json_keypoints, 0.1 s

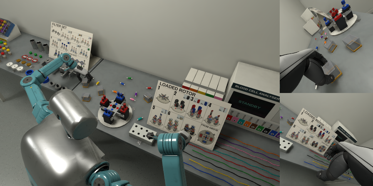R 399 -371 311, 0 0 -100, 100 0 0, 51, tips 15 14 124, 21 79 125, 4 80 125. L 478 508 50, 1 -1 -100, -63 77 -1, 34, tips 16 -23 124, 21 -72 125, 4 -72 125. Base. Camera 2 -539 1092, 48 48 -74, 70 -71 0
{"right": {"points": [399.1, -370.5, 431.3, 363.8, -370.7, 311.3, 434.5, -370.8, 311.4], "thumb": [15.0, 14.0, 124.3], "index": [21.3, 79.3, 125.0], "middle": [3.7, 80.1, 125.2]}, "left": {"points": [477.4, 508.5, 170.3, 461.2, 528.4, 50.1, 495.4, 486.8, 50.6], "thumb": [15.6, -23.5, 124.1], "index": [20.7, -72.2, 125.0], "middle": [4.4, -72.4, 124.8]}, "base": [0.0, 0.0, 0.000]}

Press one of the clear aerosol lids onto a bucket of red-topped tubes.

{"right": {"points": [399.0, -370.8, 431.1, 363.8, -370.9, 311.1, 434.4, -371.1, 311.2], "thumb": [15.1, 13.9, 124.3], "index": [21.6, 79.6, 125.0], "middle": [3.8, 80.6, 125.2]}, "left": {"points": [475.3, 492.9, 209.2, 464.2, 507.4, 89.0, 488.1, 476.6, 89.4], "thumb": [18.2, -53.6, 113.5], "index": [20.6, -50.4, 119.2], "middle": [4.9, -59.5, 121.1]}, "base": [0.1, 0.1, 0.000]}
